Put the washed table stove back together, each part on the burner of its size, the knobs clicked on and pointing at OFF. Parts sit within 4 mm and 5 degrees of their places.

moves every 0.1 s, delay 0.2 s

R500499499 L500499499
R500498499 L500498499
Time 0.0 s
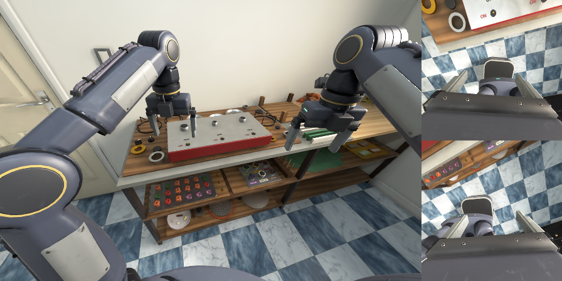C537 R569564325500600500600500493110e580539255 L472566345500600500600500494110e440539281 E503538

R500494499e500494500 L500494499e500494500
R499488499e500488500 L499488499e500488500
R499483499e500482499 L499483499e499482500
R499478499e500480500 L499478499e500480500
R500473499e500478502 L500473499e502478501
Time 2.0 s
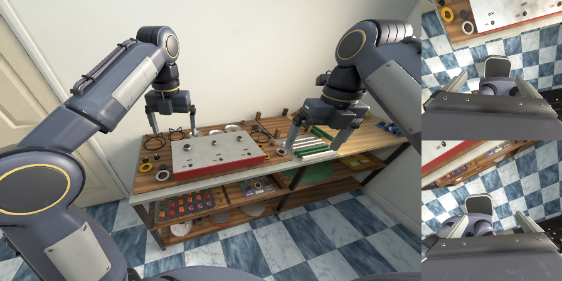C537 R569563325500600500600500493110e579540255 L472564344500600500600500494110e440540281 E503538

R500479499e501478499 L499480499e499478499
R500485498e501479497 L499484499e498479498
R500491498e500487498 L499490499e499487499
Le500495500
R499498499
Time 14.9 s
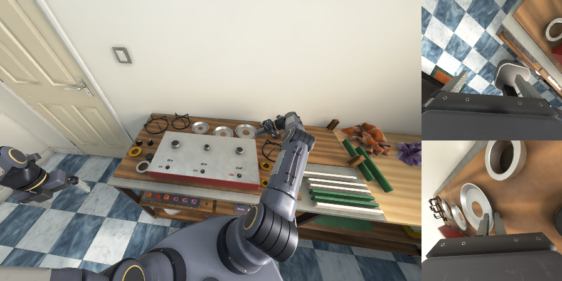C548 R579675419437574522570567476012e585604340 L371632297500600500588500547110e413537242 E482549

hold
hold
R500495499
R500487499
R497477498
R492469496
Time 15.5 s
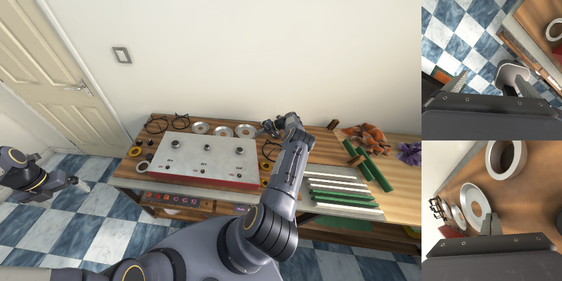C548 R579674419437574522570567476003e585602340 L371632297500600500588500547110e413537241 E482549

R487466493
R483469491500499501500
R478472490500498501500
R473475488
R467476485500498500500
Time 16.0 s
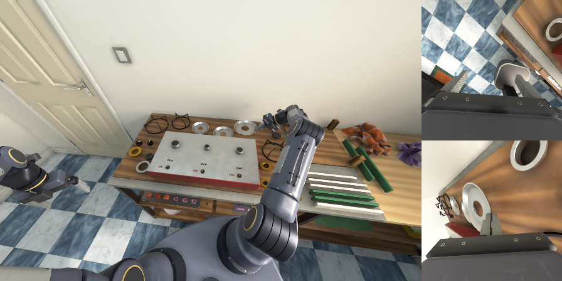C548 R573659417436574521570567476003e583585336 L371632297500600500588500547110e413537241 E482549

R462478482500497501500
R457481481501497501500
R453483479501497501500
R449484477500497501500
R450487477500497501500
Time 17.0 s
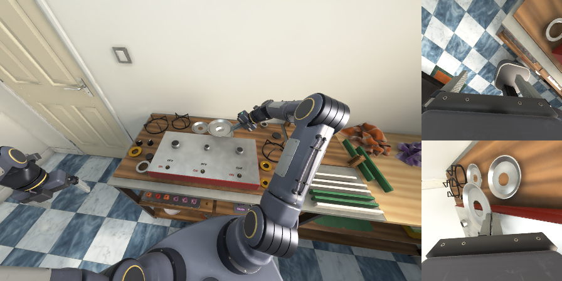C548 R529644398434573516571568483003e571557323 L371632297500600500588500547110e413537241 E482549

R447494476500496502500
R449495477500497501500
R449496477500497501500
R449497477500497501500
R450500478500497501500
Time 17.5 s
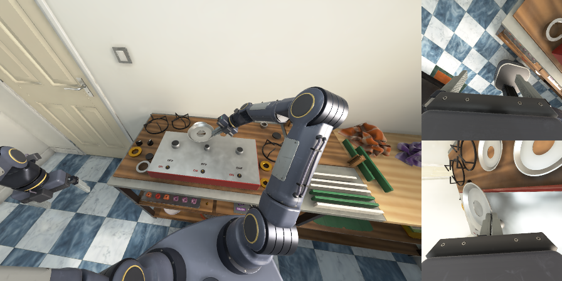C548 R501641386432573512571569487003e563551320 L371632297500600500588500547110e413537241 E482549

R455502480
R465504484501498501500
R476505488
R488506493500499501500
R496504497
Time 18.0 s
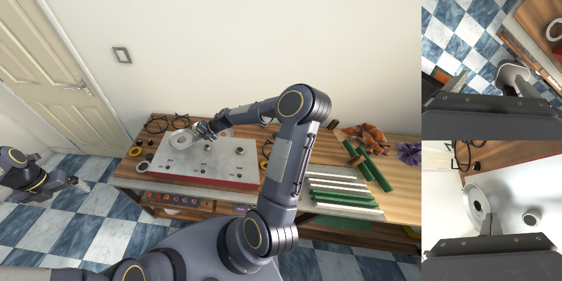C548 R475642375431572509571569491002e554551323 L371632297500600500588500547110e413537242 E482549

hold
hold
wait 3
R502499500
hold
hold
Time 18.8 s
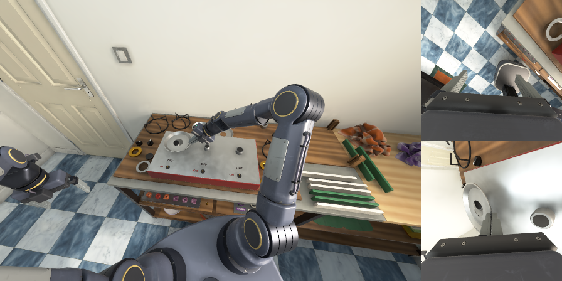C548 R473644374431572509571570491002e554552324 L371632297500600500588500547110e413537242 E482549

hold
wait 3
R495500501501500501500
R490501503
R487503504
R488505504501500501500
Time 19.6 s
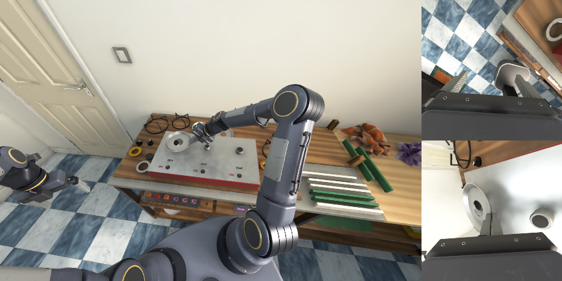C548 R473644375431571509571570491003e553552324 L371632297500600500588500547110e413537242 E482549

R493508502
R498509501
R501510499
R501509499
R501509499
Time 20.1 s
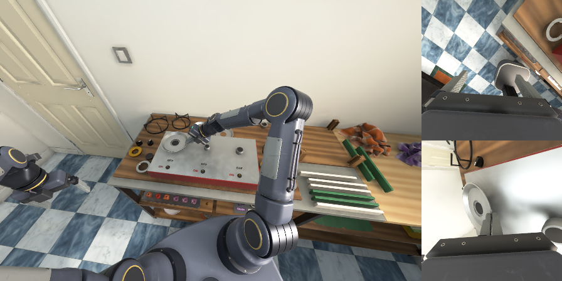C548 R468648377430571510570571492003e551555328 L371632297500600500588500547110e413537241 E482549

R500507499
R501504499
R501502499
hold
hold
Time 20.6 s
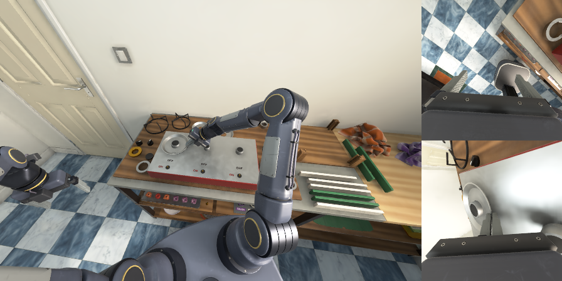C548 R468653377430571510570571492003e551558331 L371632297500600500588500547110e413537241 E482549

hold
R500499499500500500510
hold
hold
hold
hold
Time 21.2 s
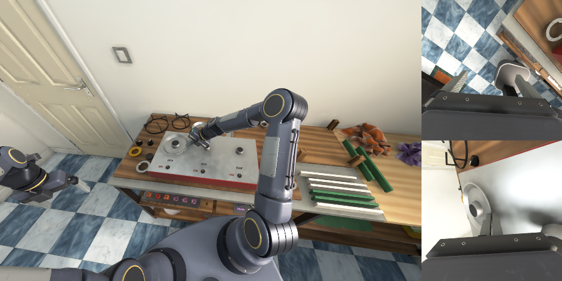C548 R468653377430571510571570492002e551558331 L371632297500600500588500547110e413537241 E482549

hold
R503497499
R507492499
R511489502
R512489509500501499500
R514492520500502499500
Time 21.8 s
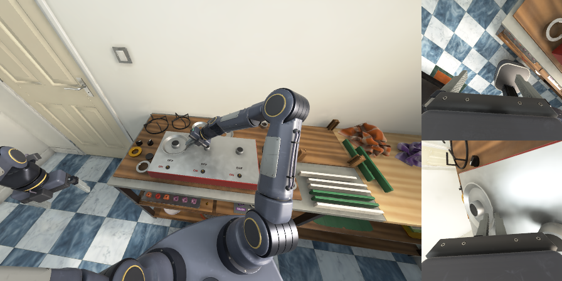C548 R469652377430571510570571492013e552557330 L371632297500600500588500547110e413537241 E482549

R518495531500503499500
R524499540500505499500
R526501543500505499500
R526502545500506500500
R525504545499505500500
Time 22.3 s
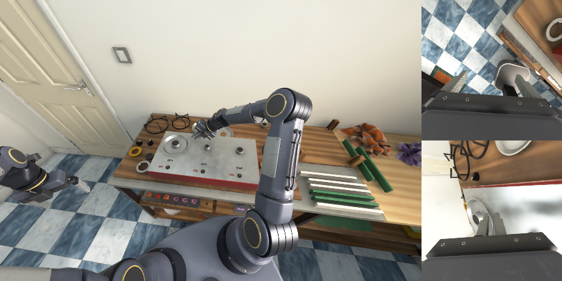C548 R478648389432572513571569489013e552558330 L371632297500600500588500547110e413537242 E482549

R526506545499505499500
R526508544500505499500
R523510539500505499500
R520514533500505499500
R516518527500504499500
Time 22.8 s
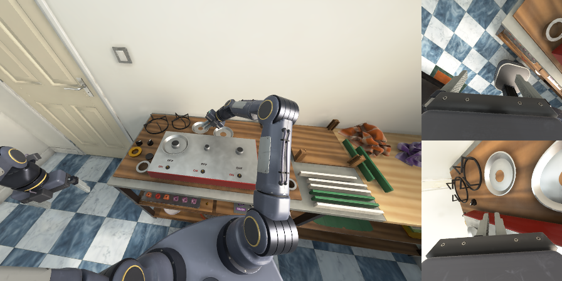C548 R491651413434573518571568481013e552568339 L371632297500600500588500547110e413537241 E482549

R513521522500503500500
R510523517501502500500
R506523510
R504519505500501500500
R502512501500501500500
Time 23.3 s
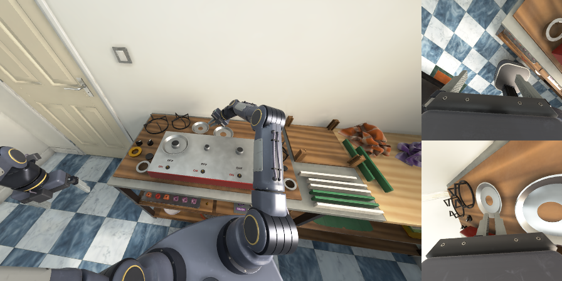C548 R499661428436574521570567476013e551583346 L371632297500600500588500547110e413537241 E482549

R501506500
R500502499
hold
hold
hold
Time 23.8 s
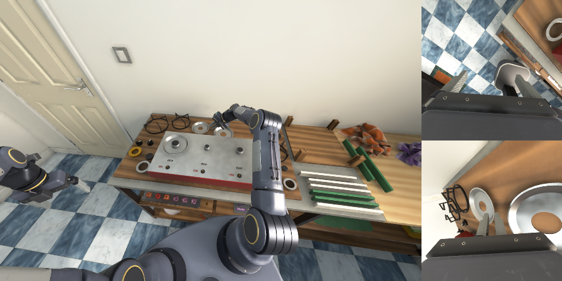C548 R500668429436574522570567476013e551587348 L371632297500600500588500547110e413537241 E482549

hold
hold
R500499499
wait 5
R497505500
R494511501
R491514502
R490512503
R492508502
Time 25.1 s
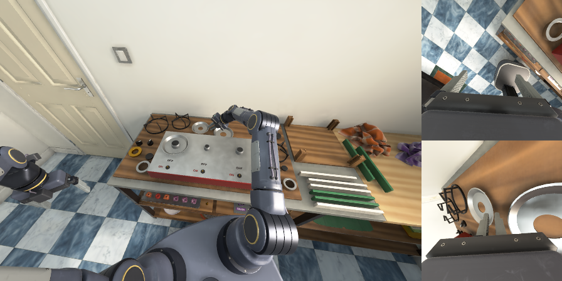C548 R498671430437574522570567476013e550589349 L371632297500600500588500547110e413537241 E482549

R496504501
R499501500
hold
hold
R500499499
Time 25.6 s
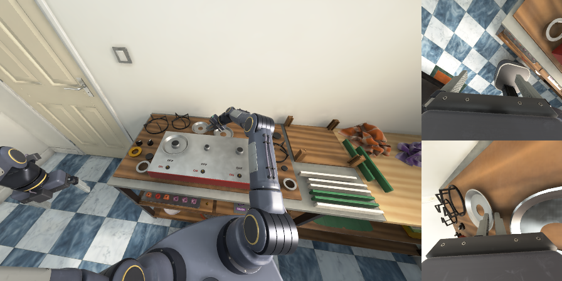C548 R496675431437574522570567476013e547594350 L371632297500600500588500547110e413537241 E482549

R500499499500500499488
hold
R500499499500500500500
R501499499
hold
hold
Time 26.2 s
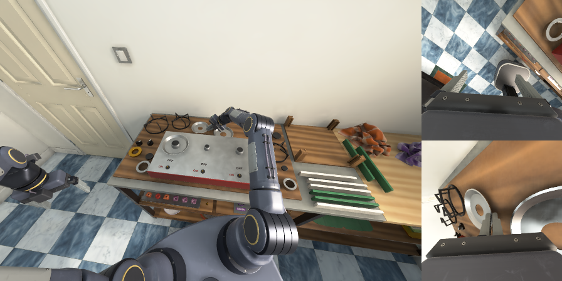C548 R495675431437574522570567476003e547594350 L371632297500600500588500547110e413537241 E482549

R501498499
R501492499
R501484498
R501474495
R502467492500499500500
R504466486500498501500
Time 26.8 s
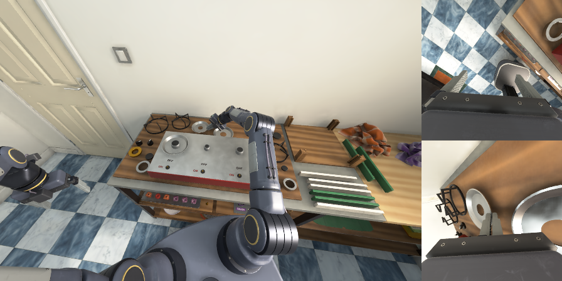C548 R496672430437574522570567476003e547591349 L371632297500600500588500547110e413537241 E482549

R506467480500498501500e507468486
R508470474500498501500
R509472468500497501500
R511476462500496501500
R513479457500495501500
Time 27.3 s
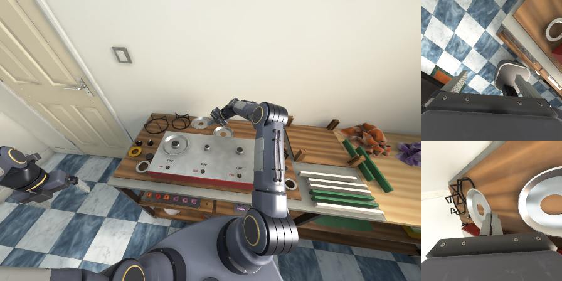C548 R498655422436574521571567478003e551575342 L371632297500600500588500547110e413537241 E482549

R514482453500495501500
R515484449500495501500
R516486447500494501500
R516489447500494501500
R515491447500495501500
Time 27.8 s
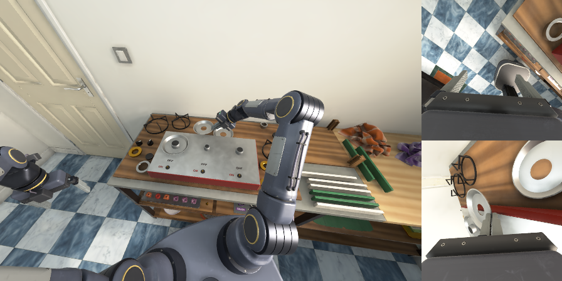C548 R505645400434573516571568483003e561558328 L371632297500600500588500547110e413537241 E482549

R515494450500495501500
R513499458500495501500
R509504469
R505507482499498501500
R503506492
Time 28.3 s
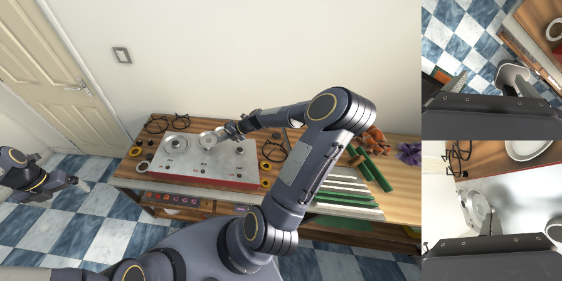C548 R512641374431572510571569490003e569547311 L371632297500600500588500547110e413537242 E482549

R502504497
hold
R500499499
hold
hold
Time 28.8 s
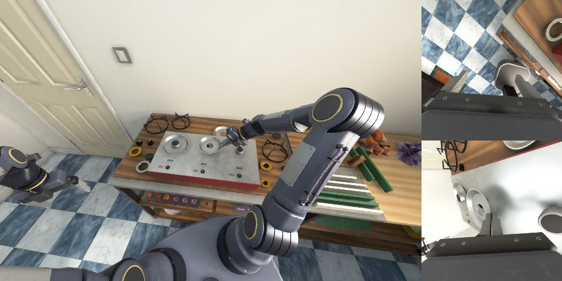C548 R514644369431572508571570491003e571547310 L371632297500600500588500547110e413537242 E482549

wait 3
R496500502501500500500
R492501504
R490504505
R491506505501500500500
R495508503
R499509500
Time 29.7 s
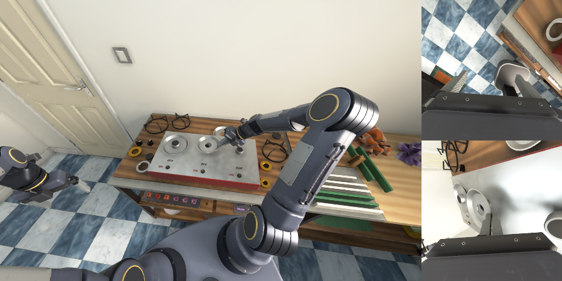C548 R511645371431572509571570491003e570548312 L371632297500600500588500547110e413537242 E482549

R501510499
R501510498
R500509499
R500507499
R501505499
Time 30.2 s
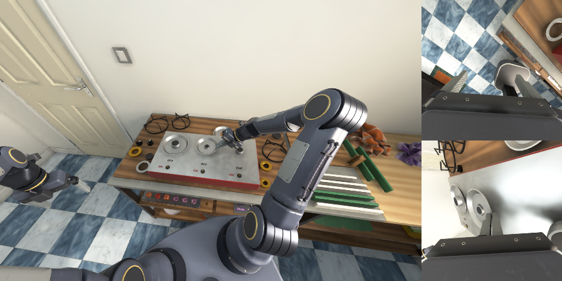C548 R510650371431572509571570492003e570551316 L371632297500600500588500547110e413537242 E482549

R501503499
hold
hold
hold
R500499499500500500510
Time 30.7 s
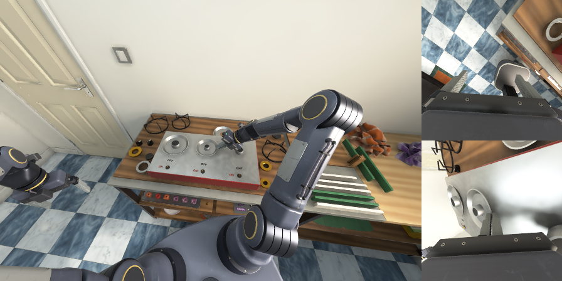C548 R510653372431572510571570492003e571552318 L371632297500600500588500547110e413537242 E482549

R500499499500500500509
hold
hold
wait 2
R503497499
R507491498
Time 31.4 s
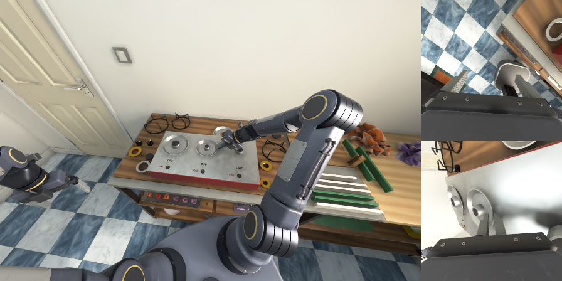C548 R510653372431572509571570492012e570552318 L371632297500600500588500547110e413537242 E482549

R510487501
R510485506500501500500
R513487516500503500500
R519491527500504499500
R526497537500505499500
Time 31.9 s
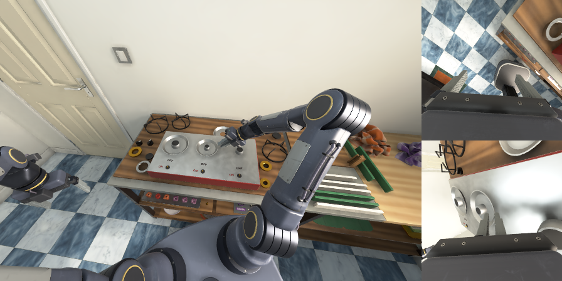C548 R514648374431572510571570491012e571550315 L371632297500600500588500547110e413537242 E482549

R530502543500506499500
R532506544500506499500
R532509544500507499500
R530513542500507499500
R527517538500506499500
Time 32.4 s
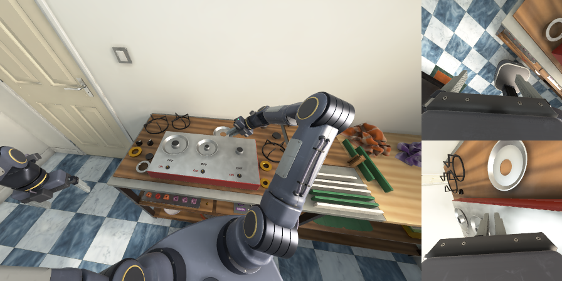C548 R528648395434573516571568484012e571556322 L371632297500600500588500547110e413537242 E482549

R523520531500505499500
R517524524500504499500
R513527518
R508527511500502500500
R505522505
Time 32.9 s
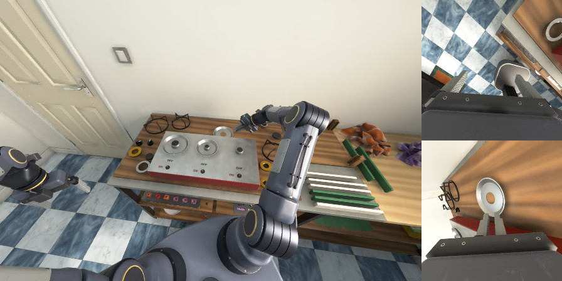C548 R540659412436574521570567477012e573570333 L371632297500600500588500547110e413537241 E482549

R501514502
R500507500
R500502499
hold
hold
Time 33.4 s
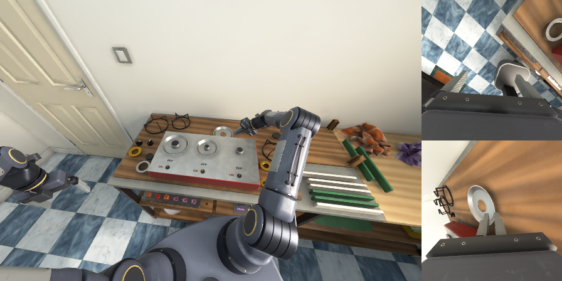C548 R542668414437574522570567476012e574578338 L371632297500600500588500547110e413537241 E482549

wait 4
R497506500
R494512501500500499500
R490515502
R490513503
R492508502
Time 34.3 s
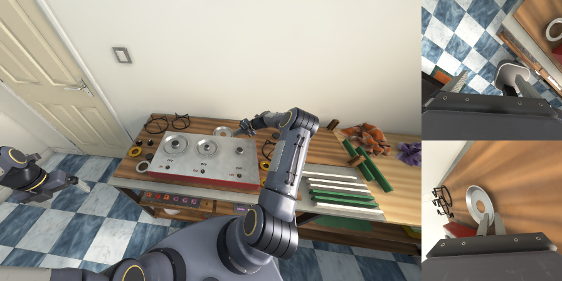C548 R540671415437575522571567476012e573581339 L371632297500600500588500547110e413537241 E482549

R495504501
R497501500
R499500499
hold
hold
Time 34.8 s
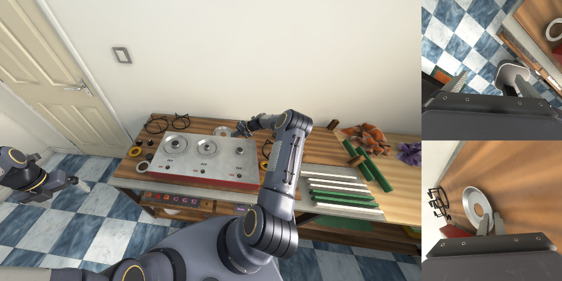C548 R537675416437575522571566476012e572583341 L371632297500600500588500547110e413537241 E482549

R500499499500500500488
hold
hold
hold
hold
hold
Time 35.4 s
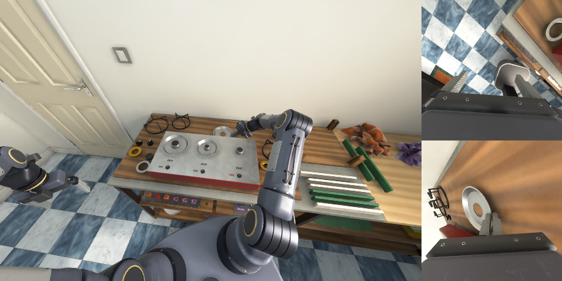C548 R537675416437575522571567476004e572583341 L371632297500600500588500547110e413537241 E482549

R500498499
R500492499
R501483499
R501471497
R501461495
R503455492501499501500
R505457488500498501500
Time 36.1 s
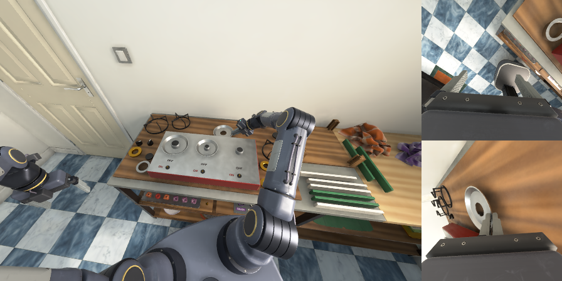C548 R537669416438575522571566475004e571579339 L371632297500600500588500547110e413537241 E482549

R507463483500498501500
R509471477500497501500
R513482471500497501500
R515489465500496502500
R518492459500495502500
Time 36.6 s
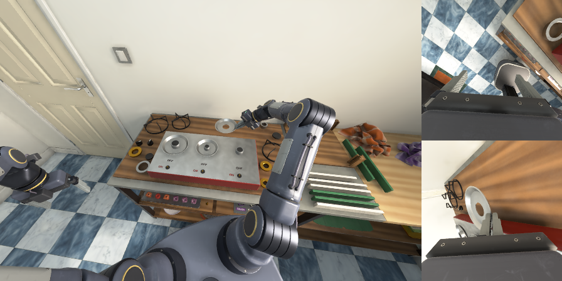C548 R540649408436574521571567478004e573565329 L371632297500600500588500547110e413537241 E482549

R520492454501495501500
R521492450500494501500
R521492450500494502500
R522493451500494502500
R520494453500495502500
